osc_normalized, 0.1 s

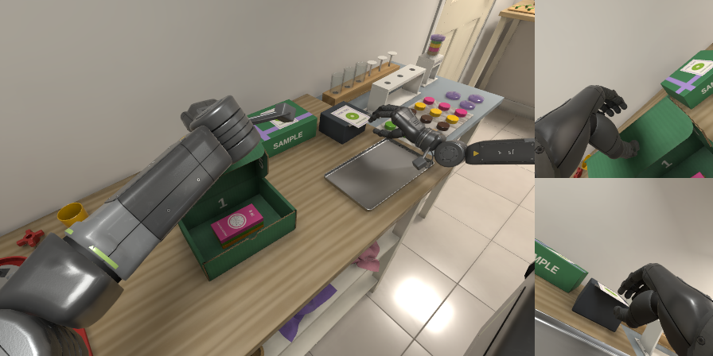R 536 -485 82, 85 0 -53, 53 -1 85, 22, tips 15 29 124, 21 65 126, 4 66 125, -13 66 122, -27 68 109. L 608 15 238, 39 -11 -91, -88 24 -41, 60, tips 15 -7 123, 21 -82 125, 4 -82 125, -12 -83 121, -28 -85 109. Base. Camera 167 219 585, 57 -43 -70, -63 -77 -4

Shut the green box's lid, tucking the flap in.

[0.000, 0.000, 0.000, 0.000, 0.000, 0.000, 0.55, 0.000, 0.000, 0.000, 0.000, 0.000, 0.000, 0.000, 0.000, 0.000, 0.000, 0.000, 0.000, 0.000, 0.000, 0.000, 0.008, -0.002, -0.024, 0.039, 0.112, 0.000, -0.20, 0.004, -0.008, -0.003, 0.000, 0.000, 0.000, 0.000, 0.000, 0.000, 0.000, 0.000, 0.000, 0.000, 0.000, 0.000, 0.000, 0.000, 0.000]
